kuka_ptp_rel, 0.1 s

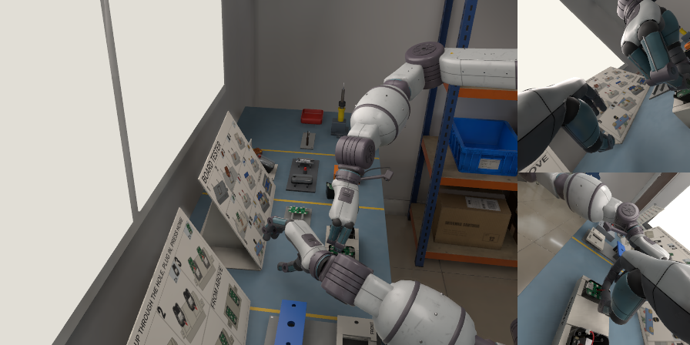R joints 105 37 -102 101 88 -31 -24, 687 37 853, 15 9 -99, 13 99 11, 0, tips 24 49 134, 28 67 136, 9 56 78. L joints 46 26 -17 95 77 -36 -56, 829 120 889, 59 -40 -70, -40 61 -68, 57, tips 21 -19 153, 30 -97 155, 5 -97 154. Torso joints 462. Base. Camera 709 1095 1660, 15 -86 -49, -99 -17 0

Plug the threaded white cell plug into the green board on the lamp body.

R: PTP_REL {A1 0.28, A2 -0.67, A3 0.11, A4 -0.89, A5 1.73, A6 -1.74, A7 -0.47}
